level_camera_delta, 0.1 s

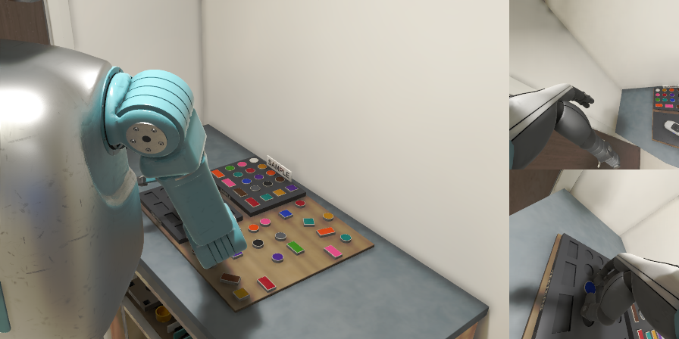R -154 807 1181, 11 99 0, -8 1 100, 10, tips 17 29 107, 18 63 108, 6 45 63. L -315 231 1178, 0 100 0, -10 0 -99, 96, tips 15 12 123, 21 -106 124, 4 -106 125. Base. Camera 830, 1 51 86, 100 -3 0

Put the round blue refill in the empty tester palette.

R500500500500500501490t500504497i501495498m500500500 L500500500
